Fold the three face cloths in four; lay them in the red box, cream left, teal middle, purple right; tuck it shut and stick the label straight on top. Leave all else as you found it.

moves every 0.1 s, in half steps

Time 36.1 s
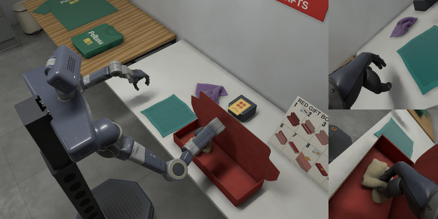C547 R528829489510599487441516579006t515530626i524551626m506552626r490543556l478542551e493774419 L444802581507600505420508441050t515486624i524420626m507420625r490459566l478461560e349788568

R502508493497500499500
hold
hold
hold
Rt501518495i498494498m500496497r500500501l500500501 L511500456503500497500
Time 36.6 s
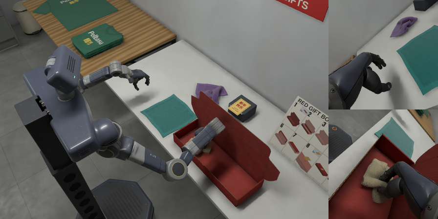C547 R528829489510599487442517579006t515530626i524551626m506552626r490543556l478542551e493774419 L444802581507600505420508441050t515486624i524420626m507420625r490459566l478461560e349788568

Rt500505498i500508501m501508500r500498503l501498502 L521502415506500494500
Rt500490499i501524502m500522501r500498506l501499505 L524504401508500491500
Rt500484499i501526500m500526500r500498509l501498504 L523502408508500491500e532522483
Rt500482499i500524499m499524500l500499503 L514500445504500494500e523510494
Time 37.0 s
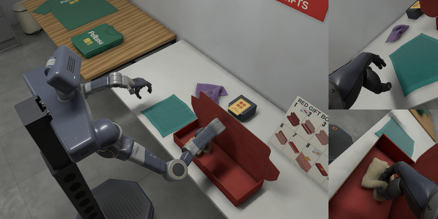C547 R528829488510599486442517579025t515523625i524560625m506567625r490540561l479540555e493774418 L449803562513599510421516441050t515486624i524420626m507420625r490459566l478461560e355794563

R497502503t500489499i499524498m500519499l500500502 L505502484
R494478506t500497500i499525499m500515500l500500502 L500502500
R494450506i499522499m500512500r500500501
R497432503i500515499m500505500l500500502
